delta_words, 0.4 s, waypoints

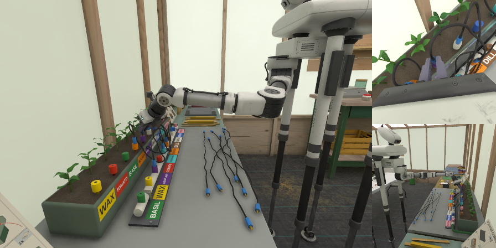R -196 244 767, -55 70 45, 63 0 78, 12. Base. Camera 413, -1 28 96, 100 2 0

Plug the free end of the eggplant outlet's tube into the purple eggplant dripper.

R down 11 tipaway 0 close 12
